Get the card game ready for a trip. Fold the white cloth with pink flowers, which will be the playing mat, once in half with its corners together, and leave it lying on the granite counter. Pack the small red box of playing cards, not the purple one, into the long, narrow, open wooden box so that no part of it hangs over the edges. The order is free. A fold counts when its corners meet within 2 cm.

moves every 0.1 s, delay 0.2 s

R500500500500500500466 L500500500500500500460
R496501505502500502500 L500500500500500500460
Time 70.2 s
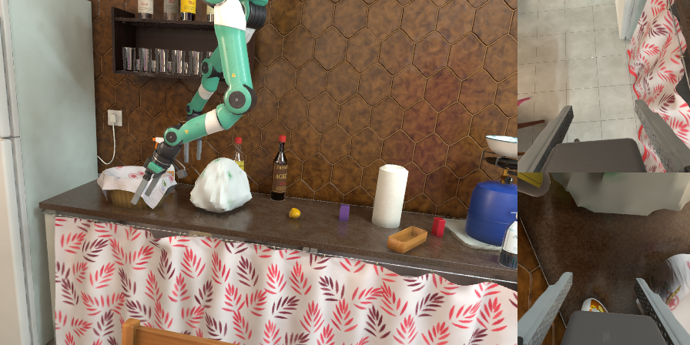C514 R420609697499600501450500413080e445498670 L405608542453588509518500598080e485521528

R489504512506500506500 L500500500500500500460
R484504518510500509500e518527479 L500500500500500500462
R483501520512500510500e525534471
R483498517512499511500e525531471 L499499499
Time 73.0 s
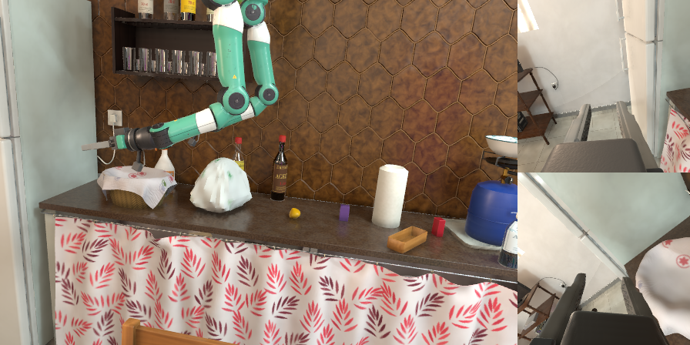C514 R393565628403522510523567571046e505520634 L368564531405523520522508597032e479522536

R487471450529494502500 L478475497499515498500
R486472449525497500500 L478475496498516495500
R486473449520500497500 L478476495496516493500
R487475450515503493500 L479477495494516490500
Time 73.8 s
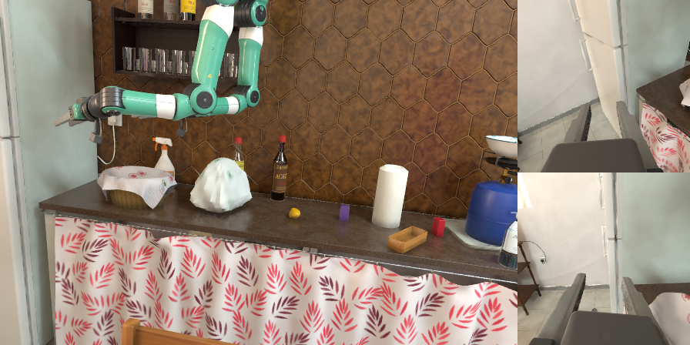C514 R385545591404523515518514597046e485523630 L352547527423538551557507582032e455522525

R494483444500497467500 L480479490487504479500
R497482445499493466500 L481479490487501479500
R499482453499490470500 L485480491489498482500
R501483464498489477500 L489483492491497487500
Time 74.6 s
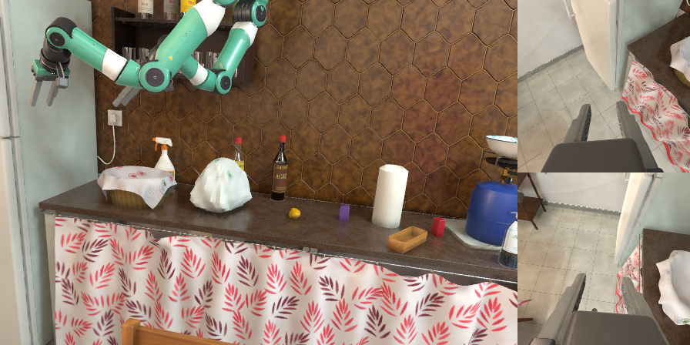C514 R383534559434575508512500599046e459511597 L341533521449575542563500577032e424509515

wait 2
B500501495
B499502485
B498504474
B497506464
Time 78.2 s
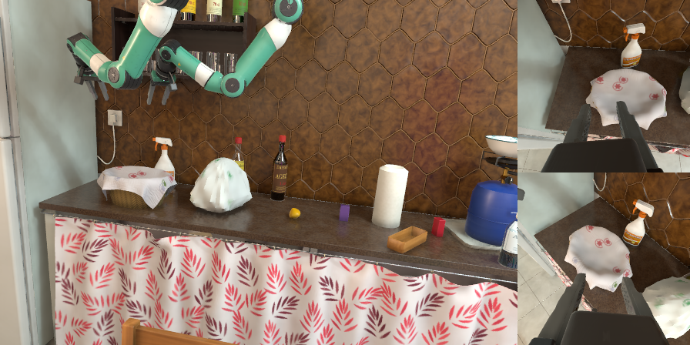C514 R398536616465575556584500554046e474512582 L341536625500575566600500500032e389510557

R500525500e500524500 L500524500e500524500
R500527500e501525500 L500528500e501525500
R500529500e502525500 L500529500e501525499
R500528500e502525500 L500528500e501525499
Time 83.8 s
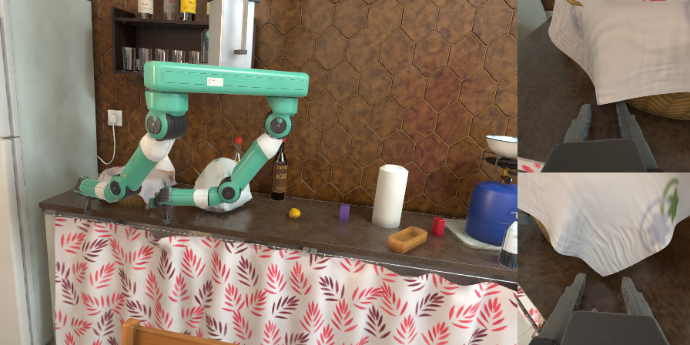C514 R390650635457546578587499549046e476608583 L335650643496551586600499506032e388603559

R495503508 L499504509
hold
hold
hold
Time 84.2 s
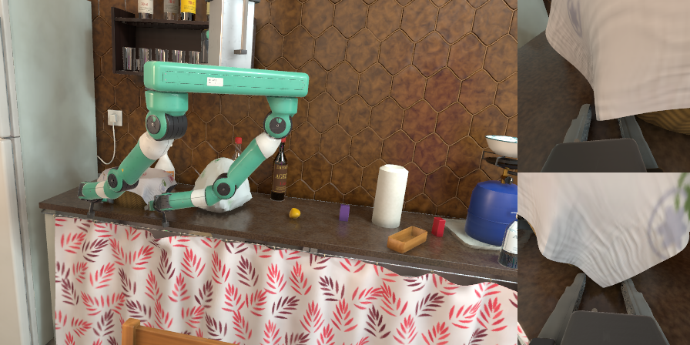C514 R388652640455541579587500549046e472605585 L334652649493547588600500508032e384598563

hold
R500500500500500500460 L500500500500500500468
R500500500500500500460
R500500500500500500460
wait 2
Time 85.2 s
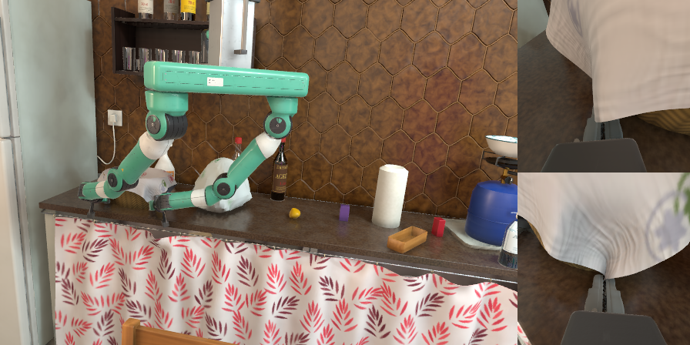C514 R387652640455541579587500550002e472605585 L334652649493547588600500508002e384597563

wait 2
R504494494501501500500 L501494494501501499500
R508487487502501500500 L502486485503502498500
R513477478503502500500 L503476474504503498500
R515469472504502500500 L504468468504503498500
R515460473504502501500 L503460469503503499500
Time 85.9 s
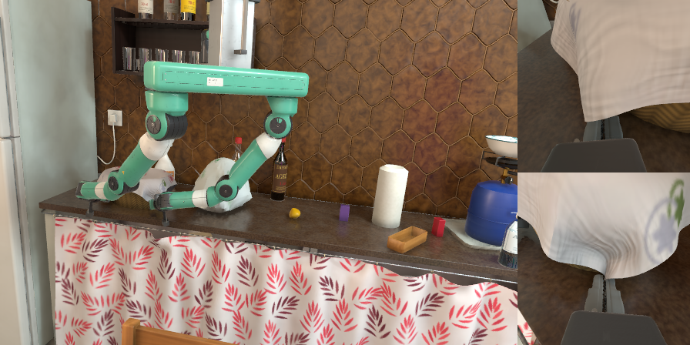C514 R389649637455540580587499549002e474606584 L334649646495545589600498506002e385600561

R513456476503501502500 L502455473503501500500
R511452481 L501452477502499502500
R509452483501500502500 L501453481502498502500
R507459487501499502500 L500459485501497502500
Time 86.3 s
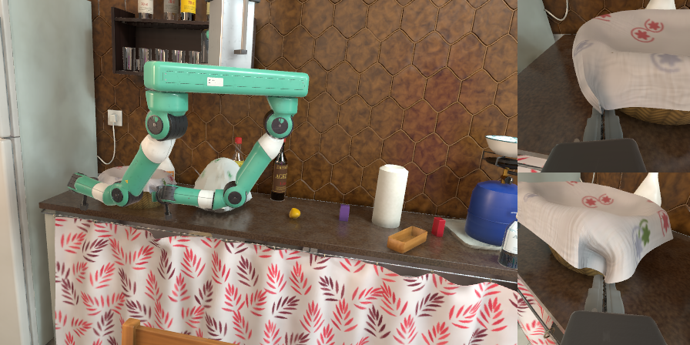C514 R395634627456536582588499548002e481611580 L335634635497542591600498504002e391607553

R505469491501499502500 L499469489
R503482495 L500482494501498501500
L500492498
hold
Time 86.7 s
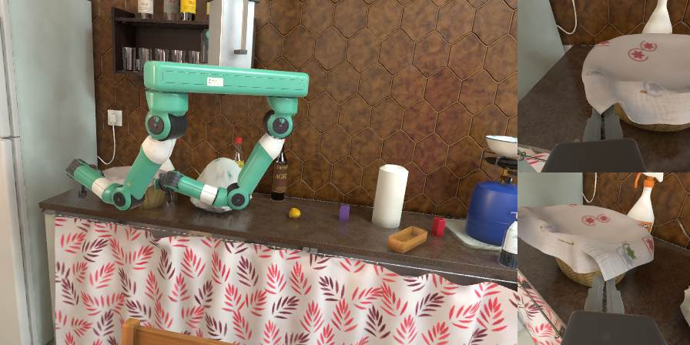C514 R397620623454535582587500549002e484612578 L336620629493541591600500508002e393609549

hold
hold
hold
R500499500 L500499500
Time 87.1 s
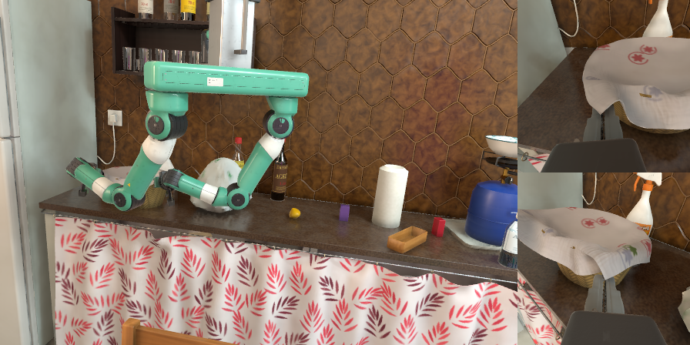C514 R397619622454534582587500549002e484612578 L336619629492540591600500508002e394609549

R500497500 L500497500
R500493500e500493500 L500493500e499492500
R500489500e501488500 L500488500e499487500
R500484500e501482500 L500484500e499481500
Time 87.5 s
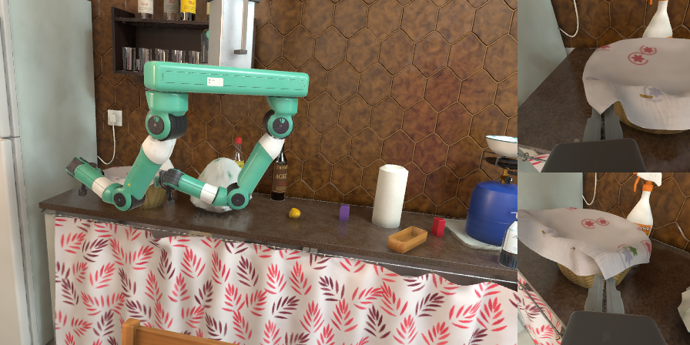C514 R397619622454534582587500549002e484612578 L336618629492541591600500508002e394609549

R500481500e501480500 L500481500e500479500
R500476500e500477500 L500476500e499476500
R500472500e499476500 L500472500e499475501
R500470500e499475500 L500470500e498475501
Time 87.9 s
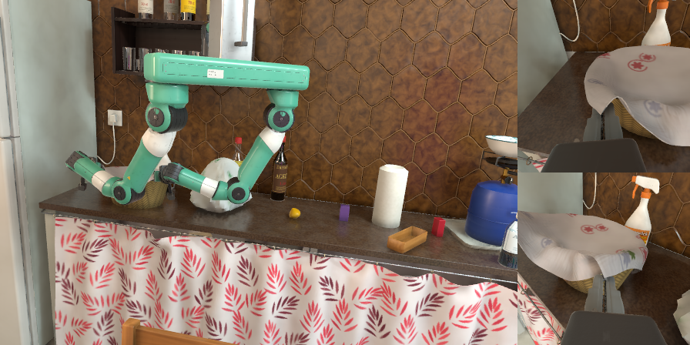C514 R397612622454534582587500549002e484606578 L336612629492540591600500508002e394603549

R500471500e499475500 L500471500e498475501
R500474500e500476500 L500474500e499475500
R500476500e500476500 L500476500e499475500
R500476500e500476500 L500476500e499475500
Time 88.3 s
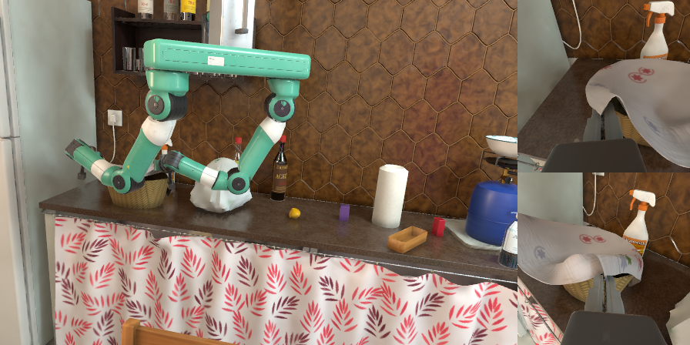C514 R397602622454534582587500549002e483597578 L336601629492541591600500508002e393594549

R500475500e500476500 L500476500e499475500
R500476500e501476500 L500476500e500475500
R500476500e501476500 L500476500e499475500
R500477500e501476500 L500477500e500475500
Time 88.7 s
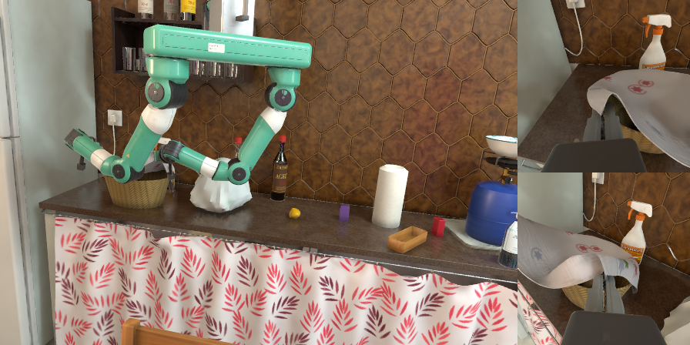C514 R397592622454534582587500549002e483588578 L336592629492541591600500508002e393585549

R500475500e500476500 L500475500e499475500
R500476500e500476500 L500476500e499475500
R500476500e500476500 L500476500e499475500
R500476500e500476500 L500476500e499475500
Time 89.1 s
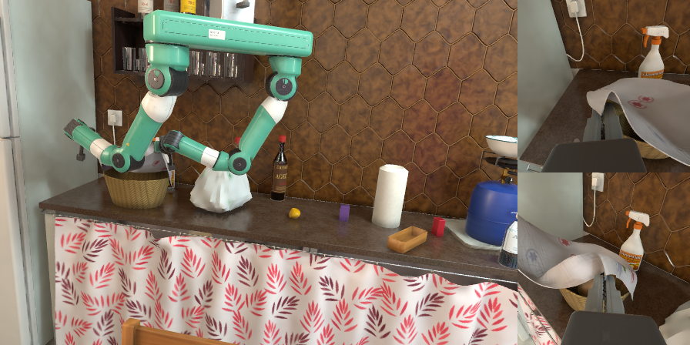C514 R397583622454534582587500549002e483579578 L336583629492541591600500508002e393576549

R500476500e500476500 L500476500e499475500
R500476500e500476500 L500476500e500475500
R500475500e500476500 L500475500e499475500
R500476500e500476500 L500476500e500475500
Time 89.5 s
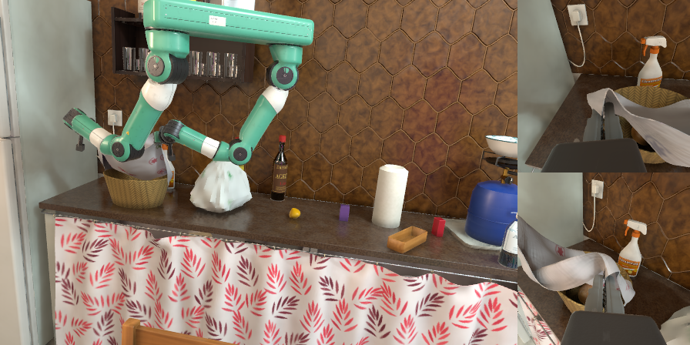C514 R397575622454534582587500549002e483570578 L336574629492541591600500508002e393567549

R500475500e500476500 L500475500e499475500
R500476500e501476500 L500476500e500475500
R500476500e501476500 L500476500e500475500
R500476500e500476500 L500476500e500475500
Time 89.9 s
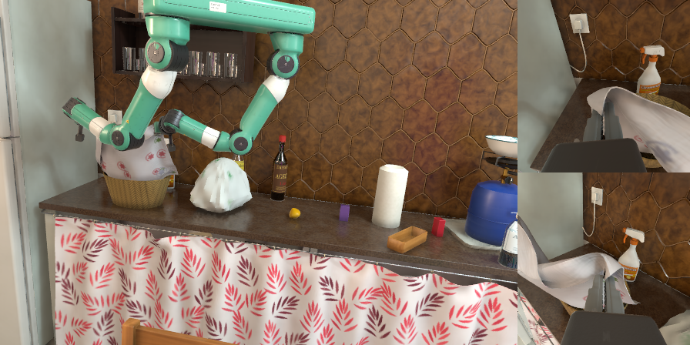C514 R397565622454534582587500549002e483561578 L336565629492541591600500508002e393558549

R500476500e500476500 L500476500e500475500
R499475500e500476500 L500475500e499475500
R499476500e500476500 L500476500e499475500
R500475500e500476500 L500475500e499475500
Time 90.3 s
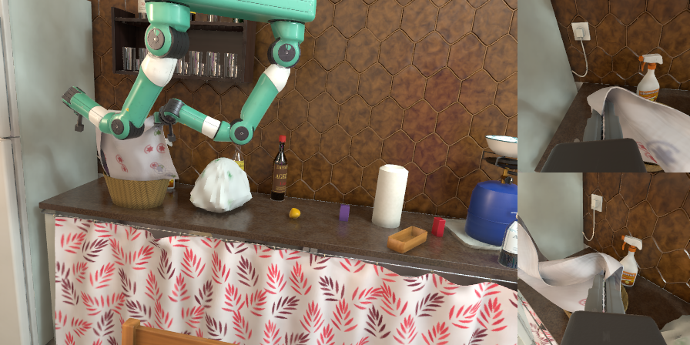C514 R397557622454534582587500549002e483552578 L336556629492541591600500508002e393549549

R500476500e501476500 L500476500e500475500
R500475500e501476500 L500475500e499475500
R500476500e501476500 L500476500e500475500
R500477500e501476500 L500477500e500475500
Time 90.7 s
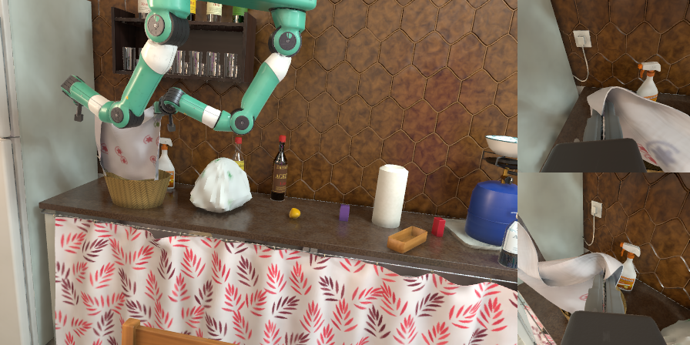C514 R397548622454534582587500549002e483543578 L336547629492541591600500508002e393540549

R500479500e502476500 L500479500e500476500
R500483500e502478500 L500483500e501478499
R500487500e502484500 L500488500e501484500
R500492500e501491500 L500493500e500491500
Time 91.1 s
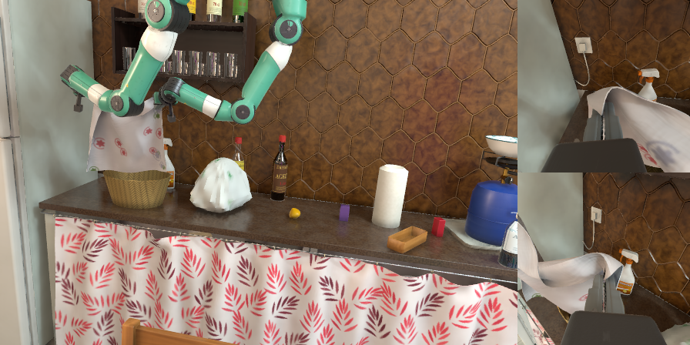C514 R397539622454534582587500549002e483534578 L336539629492540591600500508002e393531549

hold
L500498499
hold
L500499500
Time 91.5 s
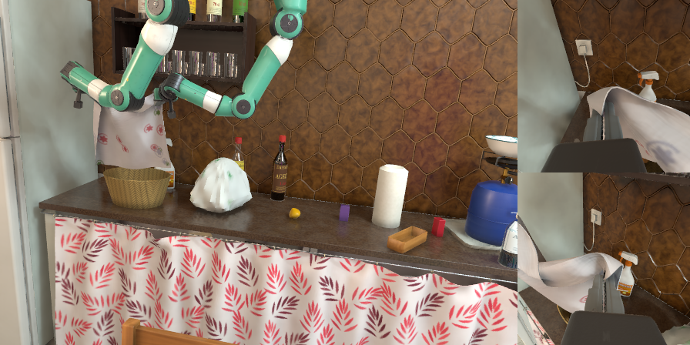C514 R397537622454534582587500549002e484529578 L336537629492540591600500508002e394527549

hold
hold
R500500500
hold
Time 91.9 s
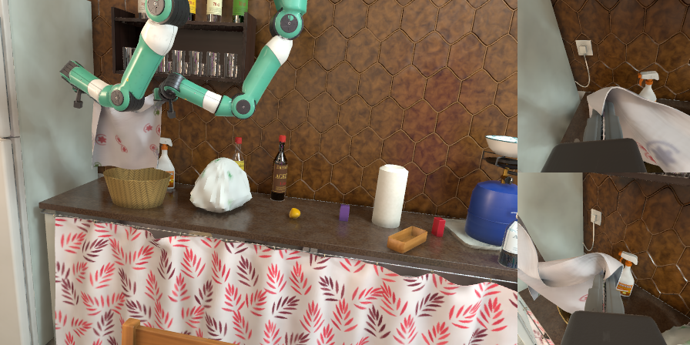C514 R397537622454534582587500549002e484529578 L336537629492540591600500508002e394527549

hold
hold
hold
hold
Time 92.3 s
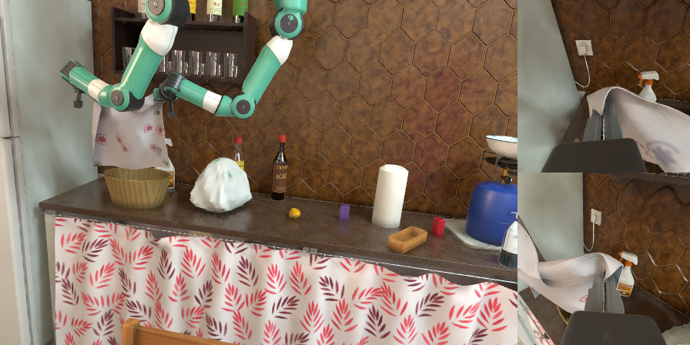C514 R397537622454534582587500549002e484529578 L336537629492540591600500508002e394527549

hold
hold
hold
hold
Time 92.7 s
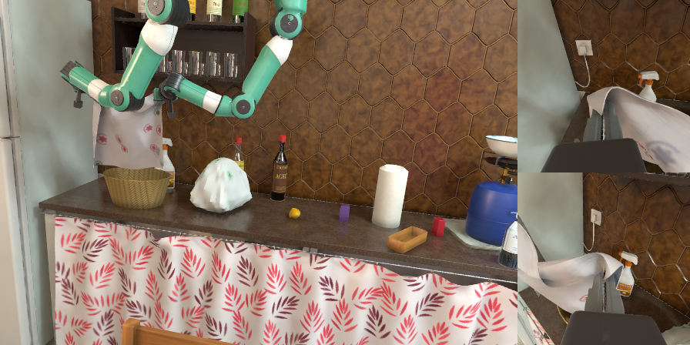C514 R397537622454534582587500549002e484529578 L336537629492540591600500508002e394527549

hold
hold
hold
hold
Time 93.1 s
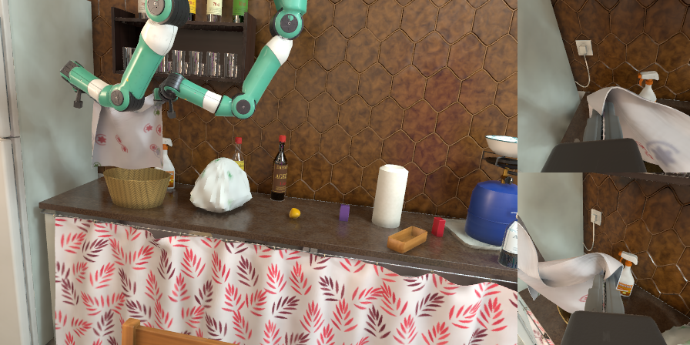C514 R397537622454534582587500549002e484529578 L336537629492540591600500508002e394527549

hold
hold
hold
hold
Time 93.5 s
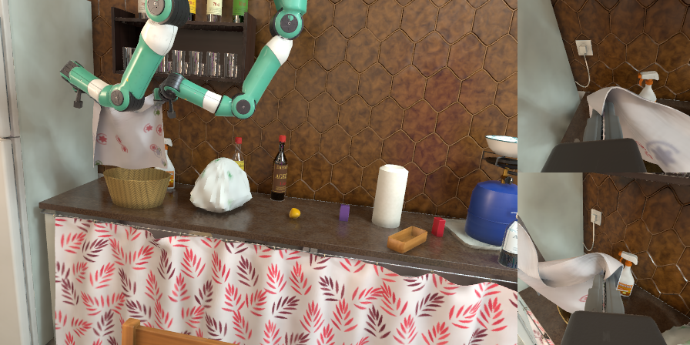C514 R397537622454534582587500549002e484529578 L336537629492540591600500508002e394527549

hold
hold
hold
hold
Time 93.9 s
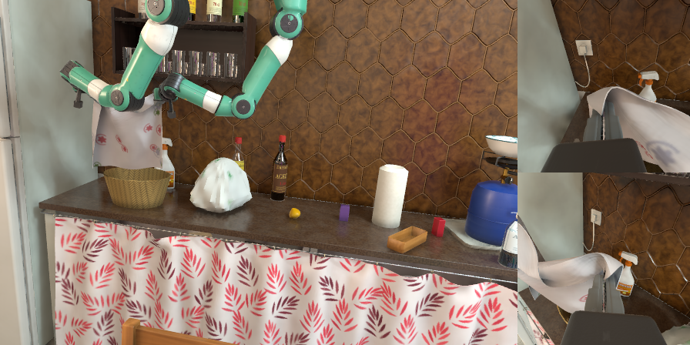C514 R397537622454534582587500549002e484529578 L336537629492540591600500508002e394527549

hold
hold
hold
hold
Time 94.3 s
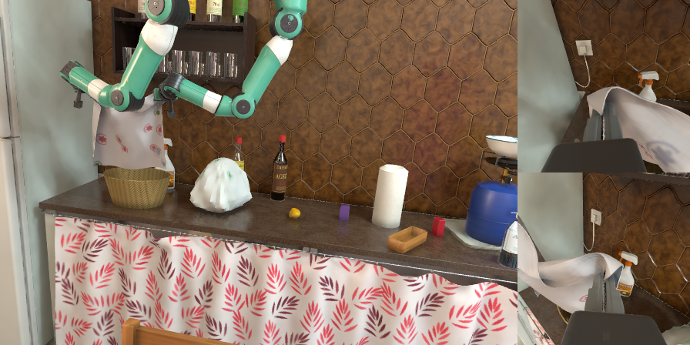C514 R397537622454534582587500549002e484529578 L336537629492540591600500508002e394527549

hold
hold
hold
hold
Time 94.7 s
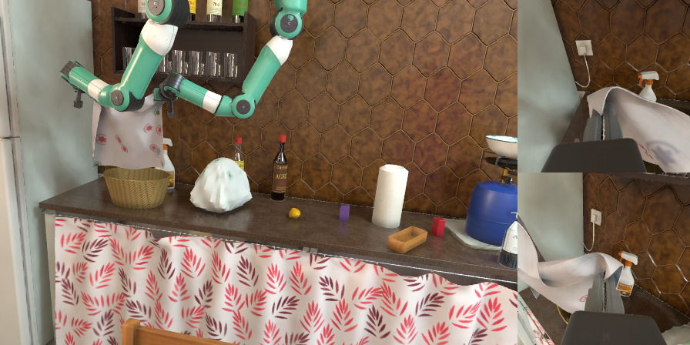C514 R397537622454534582587500549002e484529578 L336537629492540591600500508002e394527549

hold
hold
hold
hold
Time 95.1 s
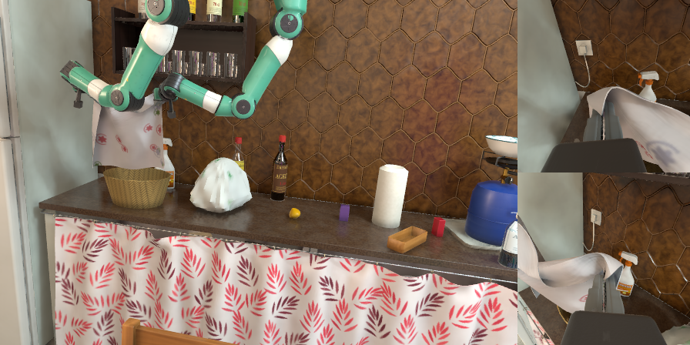C514 R397537622454534582587500549002e484529578 L336537629492540591600500508002e394527549

R501499501501500501500 L501499500501500500500
R509497505505499505500 L508497499506500503500
R519495510509498510500 L516495497513499505500
R533491516515495515500 L527492495522496508500
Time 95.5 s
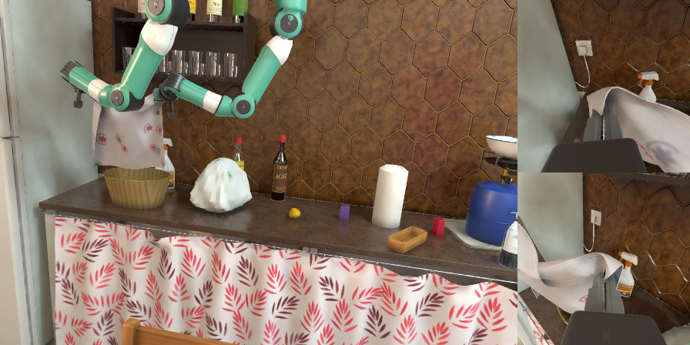C514 R397536623454533582587501549002e484529578 L336536629492540591600500508002e394527549

R542487519520493519500 L534487492529492510500
R546486520521490518500 L538486490529488510500
R546487518519488516500 L537486488527486508500
R544488517516488512500 L534487488522485506500
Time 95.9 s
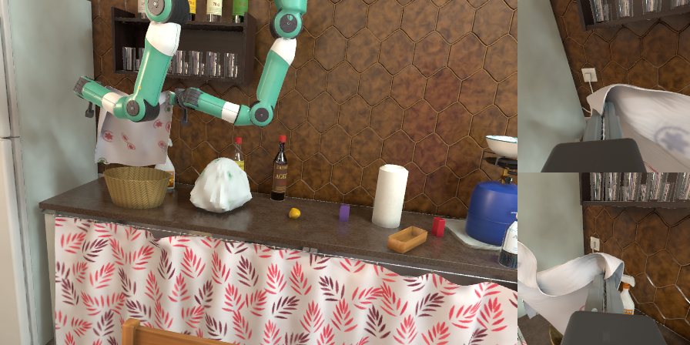C514 R409533629444508583583508555002e500535581 L346533627483512598598509516002e407533544

R542490515513488509500 L532490488518484504500
R540492514510490505500 L530491488513485502500
R538493514508492502500 L529493489509487500500
R536494514505494500500 L527494489506489498500
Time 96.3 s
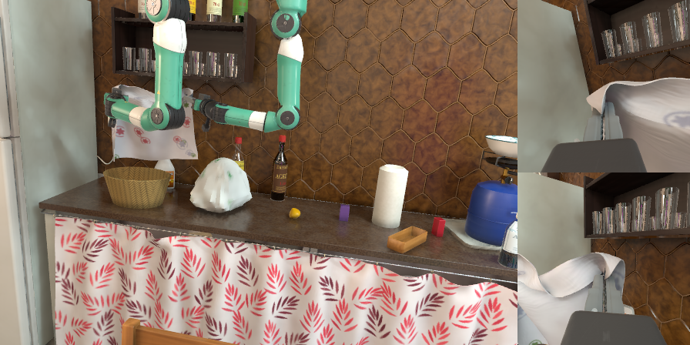C514 R425529636433484572572508569002e524536582 L359528624465485592593510537002e429537534

R535496514502496498500 L527495490503491497500
R535497514500499496500 L527497491500493496500
R533498514499501495500 L526498492497495495500
R529499513498503495500 L523499494496498495500
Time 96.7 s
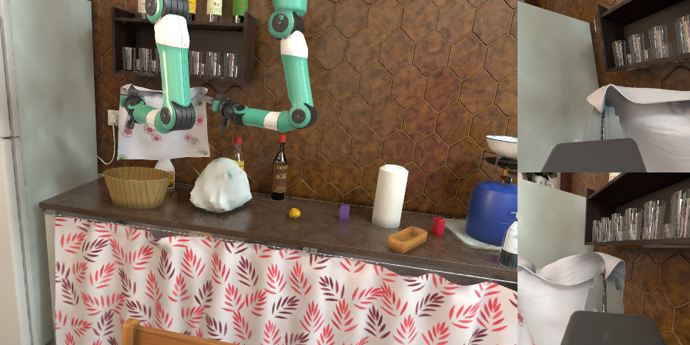C514 R439527641428480566567503574002e536533573 L369526620452480586587505549002e440535524

R524499511497503495500 L517498494497499496500
R521500510497504495500 L514497495497500496500
R520499510497504495500 L515498495496501496500
R523498511496505495500e495496483 L519499495494503495500e500495483
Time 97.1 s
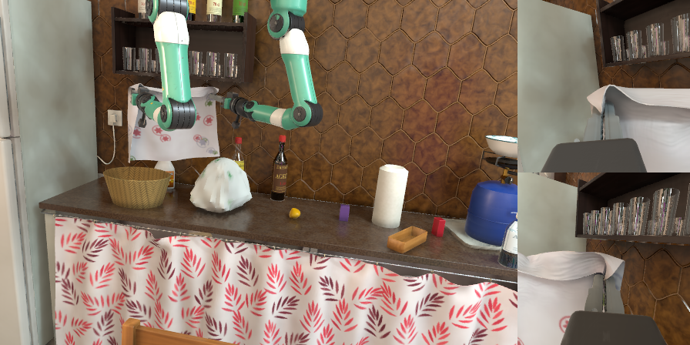C514 R449526646429487569569501572002e539531564 L377526618449487585585502552002e442533514

R527498512494507494500e493498482 L522500495492504495500e501496482
R532500514492509493500e493500482 L525501495490507494500e501498483
R533499515491512493500 L526499495490509495500
R531500514492512495500 L525499496491509496500
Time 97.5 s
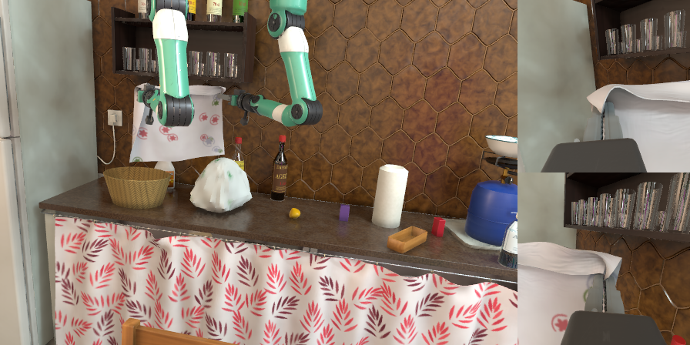C514 R457526650432496574574499568002e537529557 L384526616450496586587500550002e442530508

R525500512494510497500 L520499497494507498500
R515499507497507498500 L512500498496504499500
hold
hold
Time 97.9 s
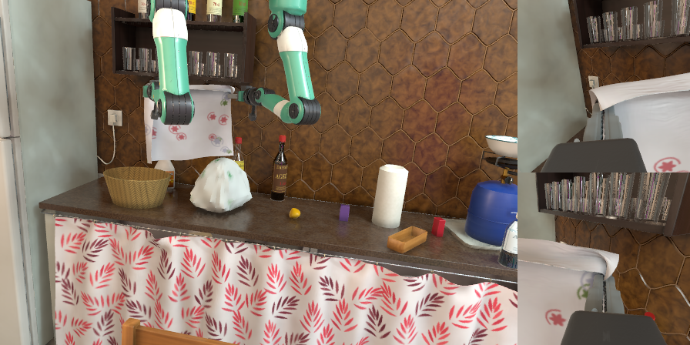C514 R467526655443508582582500557002e535528553 L393526615459508591591500541002e443528503

hold
hold
hold
B499499499
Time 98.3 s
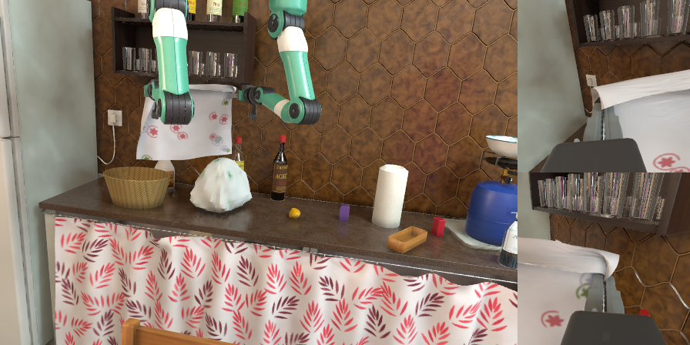C514 R468526655445509583583499556002e535528553 L393526615460509591591501540002e443528503

B495496492
B488490480
B480484467
B473478456
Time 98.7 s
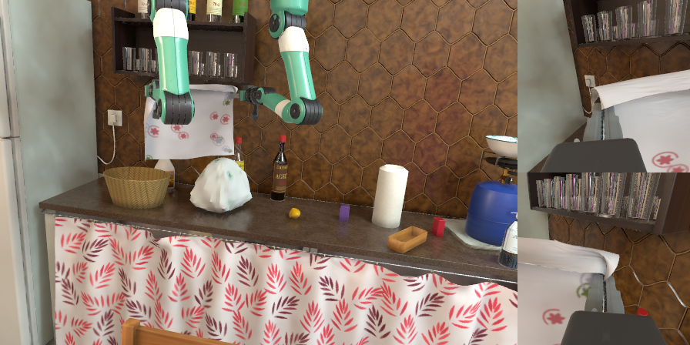C514 R471526655446508584584499554002e536528553 L396525615461509592592501539002e443528503

B467473445
B461469437
B456467430
B454465426
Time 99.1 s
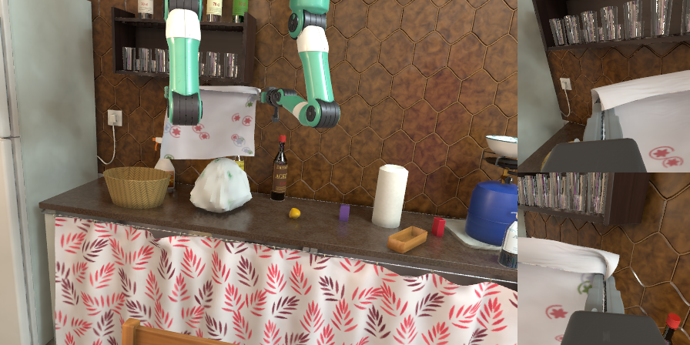C514 R499526648458508590591499542002e548528539 L419526619474509596597501526002e449528501

B453464423
B452464423
B453465425
B456467430
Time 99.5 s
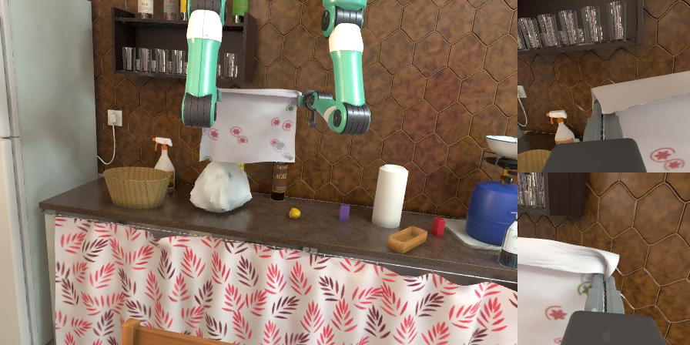C514 R541525628479509597598499521002e564528512 L457526618496509600600500504002e459528497

R501500501 B461469436
B466473444
R501500501500500501500 B472478453
B478483464
